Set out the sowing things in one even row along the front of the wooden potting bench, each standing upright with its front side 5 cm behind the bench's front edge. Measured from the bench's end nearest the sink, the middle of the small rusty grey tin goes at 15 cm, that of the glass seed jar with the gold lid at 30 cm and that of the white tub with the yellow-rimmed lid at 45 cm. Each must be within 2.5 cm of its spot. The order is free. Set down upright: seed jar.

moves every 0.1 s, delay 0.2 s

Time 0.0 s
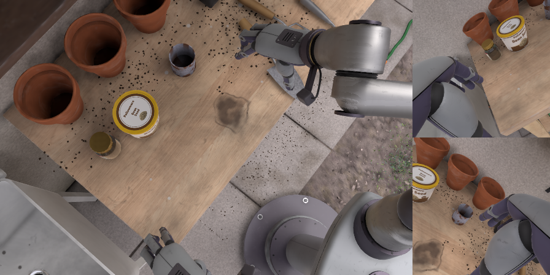C579 R529679324499600500421499562106t516488636i528615637m506616638r482616634 L485694227501600500579499438106t517512636i528385637m505384638r482384634

hold
Rt500498500i500503499m500501500
Rt500491496i501512494m500507496r500503498
Rt498482490i502521487m500517489r499510494
Rt499478485i503523483m500524482r498518488
Rt502481484i502516485m500521482r497524482
Rt501489489i501510489m500513487r498516486
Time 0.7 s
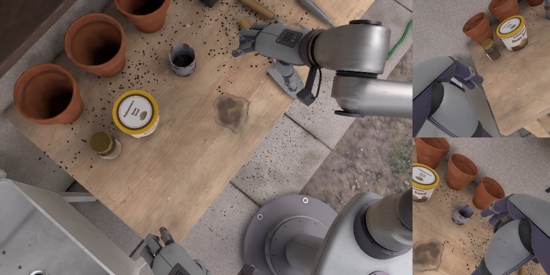C579 R528679324499600500421499562106t515474629i530631628m505628630r482623630 L485694227501600500579499438106t517512636i528385637m505384638r482384634

Rt499495494m500506494
Rt500498498r499505495
Rt501500500i500498501m500500501r500501499
R494503499t501504504i499494506m500494506r500496504
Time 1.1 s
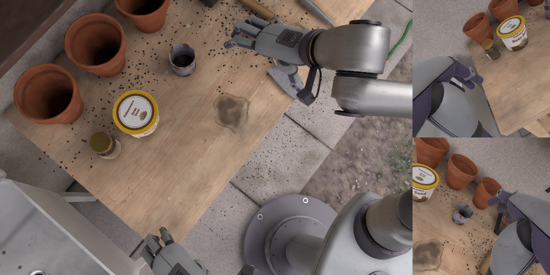C579 R528679324499600500421499562106t516460616i532645615m506645615r480642614 L485694227501600500579499438106t517512636i528385637m506384638r482384634

R485506498499500501500t500507506i499489510m500489510
R473511497497500502500t500504503i499495505m500495505r501495505
R463516496495500504500t500504503i499495504m500495504r500496504
R455521495494501505500t500503503r500496504
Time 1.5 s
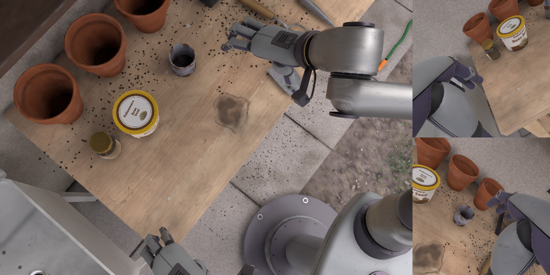C579 R524681323498600499421499562106t517464620i531637622m505638622r480639617 L485694227501600500579499438106t517512636i528385637m505384638r482384634

R454521495493501506500t500503504
R452521496493500506500t500502501i500497502
R452520496492500507500t500508504i500493503m500496502
R451522495492501507500t500501501i500501500m500501500
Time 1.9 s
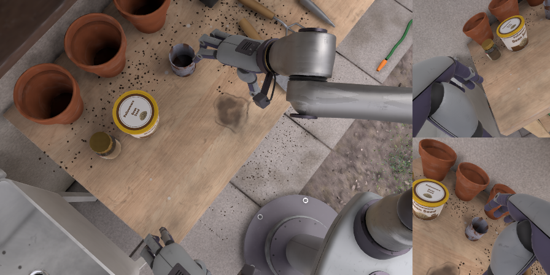C579 R507688321492599490422500562106t517467623i531634624m505635624r480635621 L485694227501600499579499438106t517512636i528385637m505384638r482384634

R454521496492501507500t500504503i500499501m500499501
R452522495492501507500t500496498i500504498m500502499
R452521495493501507500
R454521494494500506500m500501500
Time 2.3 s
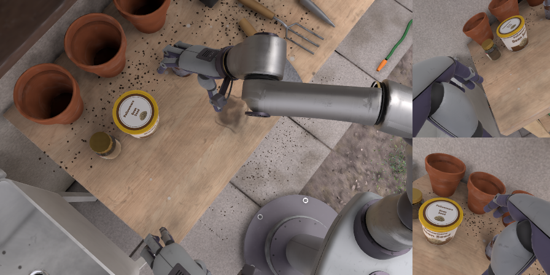C579 R485698318483596478422500562106t517472626i530632626m505634625r480635621 L485694227501600500579499438106t517512636i528385637m505384638r482384634

R456521494494500505500
R464518494496501504500t500499500
R475514495
R486508497
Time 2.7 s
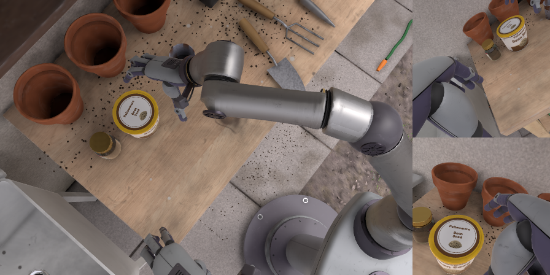C579 R462708314475591468422501563106t517468624i531634624m505635625r480635621 L485694227501600499579499438106t517512636i528385637m505384638r482384634

R494504499
hold
hold
R499501499
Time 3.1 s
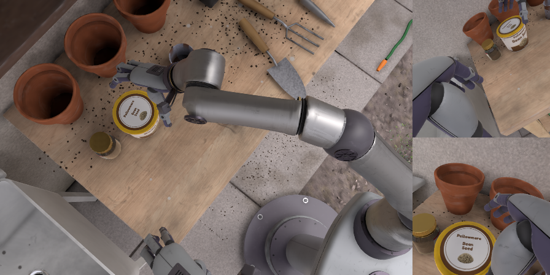C579 R457711313474591468423500563106t517468624i531634624m505635625r480635621 L485694227501600500579499438106t517512636i528385637m505384638r482384634

R495507495
R491515490t500503501i500497502m500496502r500497503
R490520489t500505503i499495504m500494504r501494504
R492521490r501494504
R494517493i500496504m500495504r501494504
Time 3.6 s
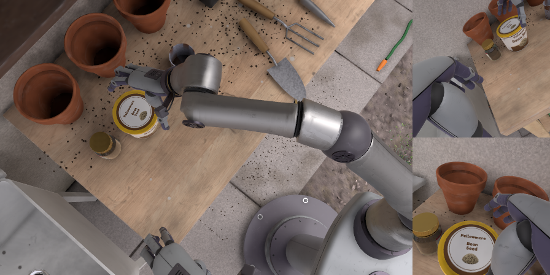C579 R454715310474591468423500563106t517469625i530632625m505633626r481633623 L485694227501600500579499438106t517512636i528385637m505384638r482384634

R496512495i499496503m500495503r500495503
R498506498499500500500t500501500i499495503m500495503r500496503
Rt500502501i499494504m500495503r500496503
Rt500504503i500499500m500496503r500496503
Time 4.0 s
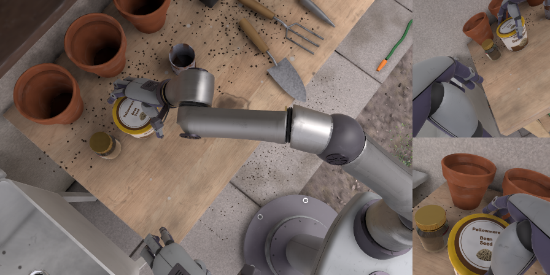C579 R452722308473591468423500563106t517473627i530627630m505627631r481626627 L485694227501600500579499438106t517512636i528385637m505384638r482384634

Rt500504503m500496503r500495503
Rt500505503m500496503r501495503
Rt500505503m500495503r501495503
Rt500504502i500501499m500495502r500495502
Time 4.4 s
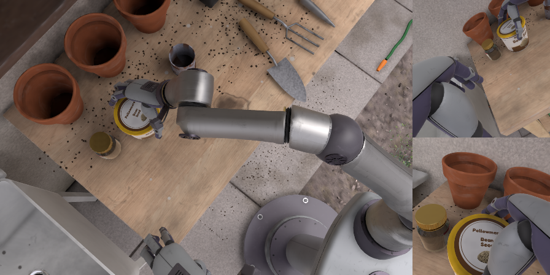C579 R452722308473591467423500563106t517477630i530625631m505621635r482620631 L485694227501600500579499438106t517512636i528385637m505384638r482384634

Rt500506503m500499500r501495501
Rt500506503i500502499m500501499r500495500
Rt500503501i500501500m500499500r500502499
Rt500506501i500497501m500495501
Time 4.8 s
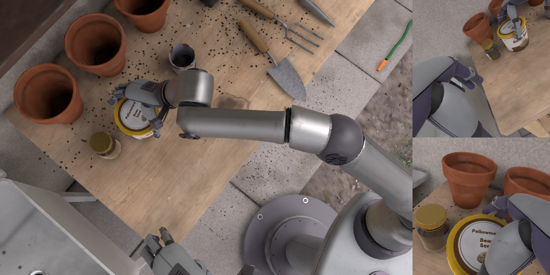C579 R452722308474591467423500563106t516483633i530626630m505618637r483614634 L485694227501600500579499438106t517512636i528385637m506384638r482384634

Rt500511502i500494503m500492502
Rt499512502i500493502m500492501
Rt499510502i500495502m500492501
Rt499509502m500491501
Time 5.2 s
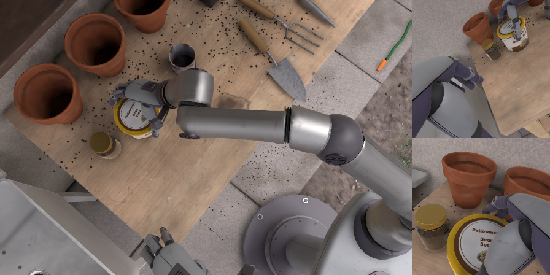C579 R452722308474591467423501563106t517487634i529624631m505617637r482616633 L485694227501600500579499438106t517512636i528385637m505384638r482384634

Ri500497501
Ri500497501m500491502
Ri500497501
R501499500
R506495501
R514489502
R526482505500498500500
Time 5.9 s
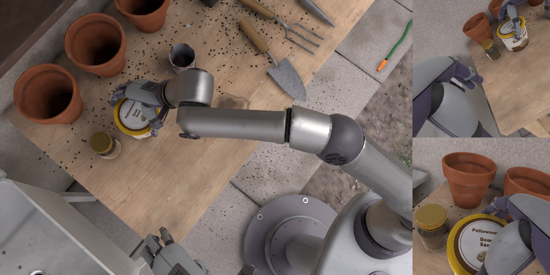C579 R452722308474591467423501563106t517489635i529621632m506617637r482617633 L485694227501600500579499438106t517512636i528385637m505384638r482384634

R537480506500496500500
R545483507500495500500
R549488508500494500500t498509502i501498501m500490501
R552493509500493500500
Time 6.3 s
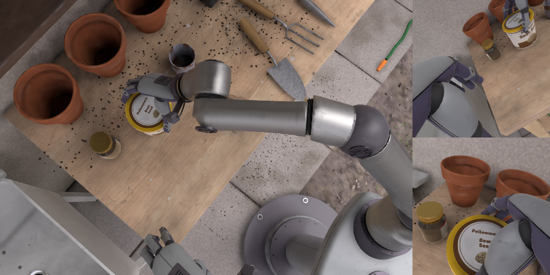C579 R463716309474591466421500561106t517489635i529620632m505616638r482617633 L485694227501600500579499438106t517512636i528385637m505384638r482384634

R551497508500493500500
R553498508500493499500
R552499508500493499500
R550501508499493499500
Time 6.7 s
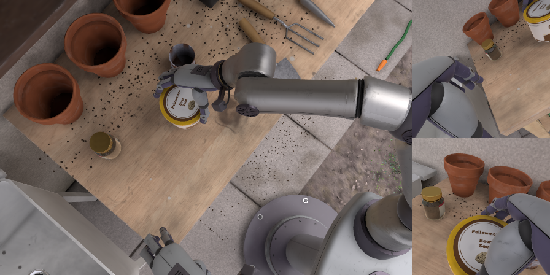C579 R488712314477591464415499552106t516489635i529620633m505615638r482617633 L485694227501600500579499438106t517512636i528385637m505384638r482384634

R550502508499493499500
R546507508500494499500
R540512507500496500500
R527515504
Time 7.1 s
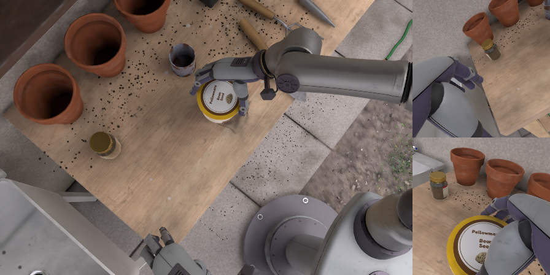C579 R510713317481591462410500543106t516489635i529620633m506615638r482617633 L485694227501600500579499438106t517512636i528385637m506384638r482384634

R515516502500498499500
R505515501
R502512501t501509502i501499500
hold
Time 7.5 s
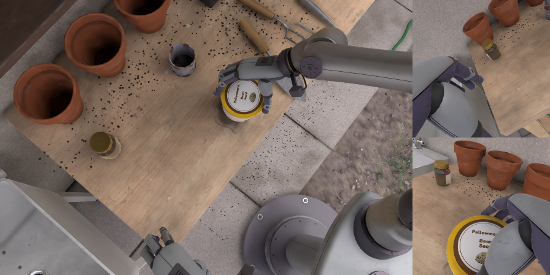C579 R520719319482591462409499541106t516489635i529620633m505615638r482617633 L485694227501600500579499438106t517512636i528385637m505384638r482384634

hold
hold
Rt499504501m500495501
Rt499500500i500500501m500499500
Rt500499500i500501500m500501500r500501499
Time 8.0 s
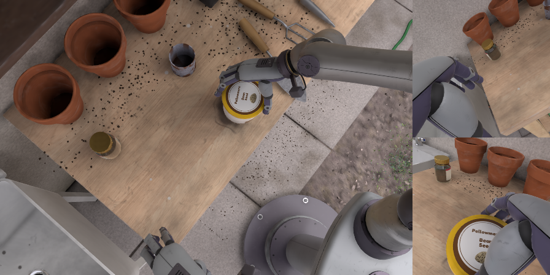C579 R521722319483591461408500540106t517488635i529621632m505617637r482617633 L485694227501600500579499438106t517512636i528385637m506384638r482384634

Rt500498499i500502498m500501499r500502499
Rt500498499i500502498m500502499r500503498
Rt500497498i500503497m500502498r500504498
Rt499492496i501511493m500511492r499510494
Rt501484492i502516489m500516488r499510494
Rt501486493i501512492m500513491r499510493
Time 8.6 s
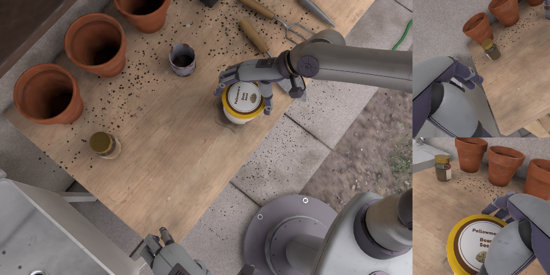C579 R521722319483591461408500540106t518485633i529623630m506619636r482620631 L485694227501600500579499438106t517512636i528385637m505384638r482384634

R500499500t499491495r499508494
R501493503t498496497i500500501
R502486506i500498503
R503478510i500496504
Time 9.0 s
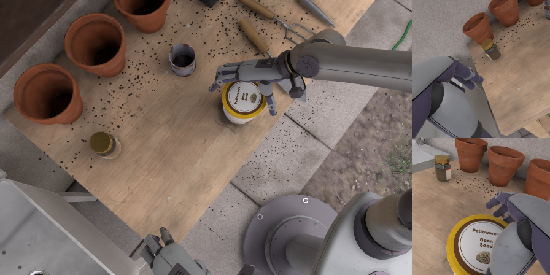C579 R521722319483591461408500540106t518469626i531638620m505634625r481632623 L485694227501600500579499438106t517512636i528385637m506384638r482384634

R503473513t500502501i500498502m500498502r500499501
R498475518500502500500t500509505i499494505m500493506r501493506
R489481522501504499500t500512507i499489508m500488509r501488509
R478490526503506498500i498486509m500487508r501488508
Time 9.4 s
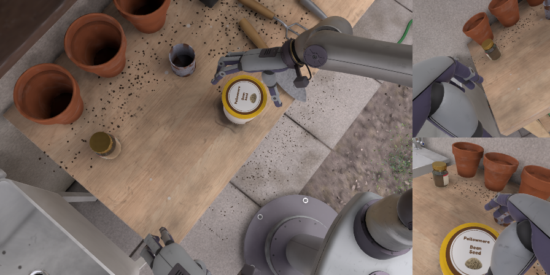C579 R522713323483591462408500540106t516468624i531635624m506634626r480635621 L485694227501600500579499438106t517512636i528385637m506384638r482384634

R469497529504509498500i498487509m500487507r501487507
R463504531504511497500t501502501i499488506m500487504r501488505
R461508530505513497500t500502501i499488504m500488502r501489503
R461510529506513497500t500504502i499494502m500496500r501493501
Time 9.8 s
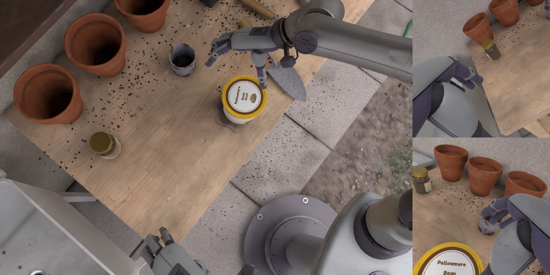C579 R511708336482593467414501551106t516480632i529619635m506617637r482618632 L485694227501600500579499438106t517512636i528385637m505384638r482384634

R460511529506512497500t500509504i500495501m500497500r500495500
R460513528505511498500t500512504i500496500
R463513526504509498500t500508502i500498500m500499500r500499500
R471512520503506499500t500501500i500498500m500497500
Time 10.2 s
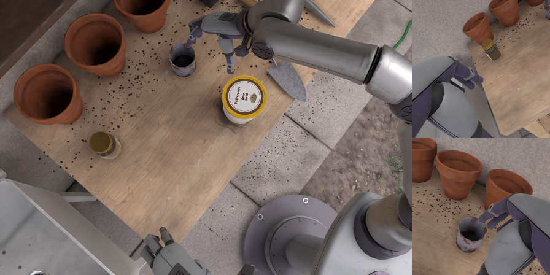C579 R496712348482595476423501564106t516485634i528610638m506610638r483609634 L485694227501600499579499438106t517512636i528385637m506384638r482384634

R480511513t500500501i500499500m500499500
R490506507t500503501
R496503502
Ri500501500
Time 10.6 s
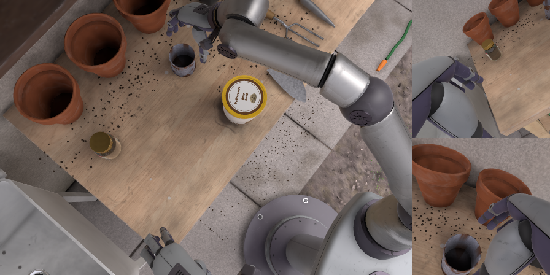C579 R483717357482597481430500571100t516491637i528607638m505607638r483608634 L485694227501600500579499438106t517512636i528385637m505384638r482384634

hold
R500500500
R498505498
R497512496
R496520494
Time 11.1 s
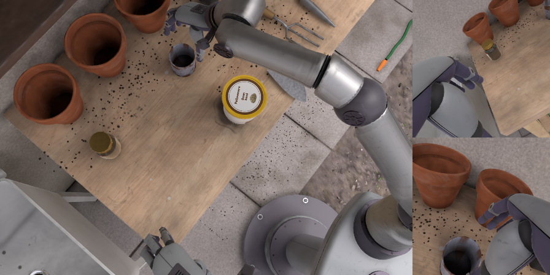C579 R483718357482597482430500571096t517495637i528608638m506607638r483608634 L485694227501600500579499438106t517512636i528385637m506384638r482384634

R495524494i500499500m500498500r500499500
R495524494t500504500i500495500m500495500r500495500
R497519496m500495500
R498514497i500496500m500495500r500495500
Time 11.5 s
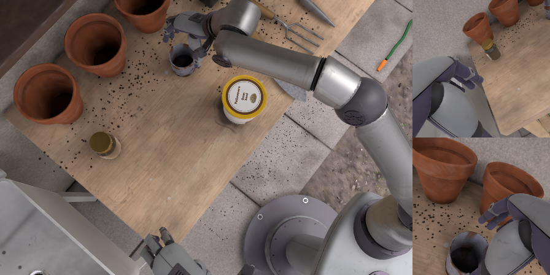C579 R480727355482597482429500571095t517495637i528607638m506606638r483608634 L485694227501600500579499438106t517512636i528385637m506384638r482384634

R498510498t500503500i500496500m500495500r500495500
R499505499t500503500i500496500m500495500r500495500
R500502500t500503500i500496500m500495500r500495500
Rt500503500i500496500m500495500r500495500
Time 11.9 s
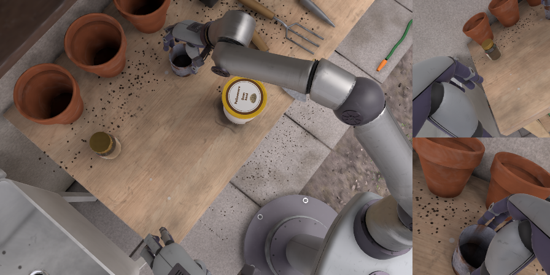C579 R479732353482597482430500571083t517500637i527601638m505600638r484601634 L485694227501600500579499438106t517512636i528385637m506384638r482384634

Rt500503500i500496500m500495500r500495500
Ri500496500m500495500r500495500
Rt500503500i500496500m500495500r500495500
Ri500496500m500495500r500495500
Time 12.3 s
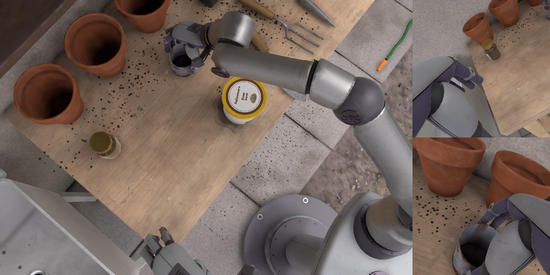C579 R479732353482597482430500571074t517504637i527596638m506593638r484595634 L485694227501600500579499438106t517512636i528385637m505384638r482384634

Rt500503500i500496500m500495500r500495500
Rt500503500i500495500m500495500r500495500
Rt500498500i500495500m500501500r500495500
Ri500495500m500501500r500495500
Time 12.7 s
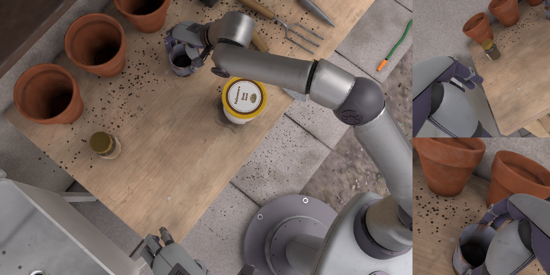C579 R479732353482597482430500571067t517506637i526591638m506588638r485588634 L485694227501600500579499438106t517512636i528385637m506384638r482384634

Ri500495500r500495500
Rt500499500i500495500r500495500
Rt500503500i500498500m500499500r500499500
Rt500509500i500497499m500497499
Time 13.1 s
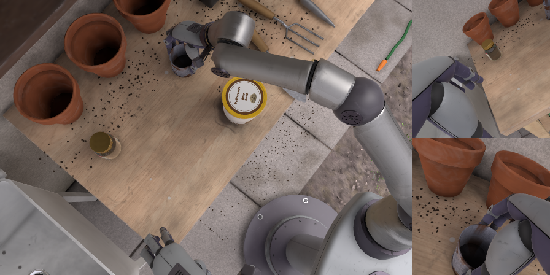C579 R479732353481597482430500571067t517504637i526586638m506589638r485583634 L485694227501600500579499438106t517512636i528385637m505384638r482384634

Rt500514500i500495499m500496499
Ri500493499
R500495494t501513500i499490499m500495500r500498500
R500489487500499500500
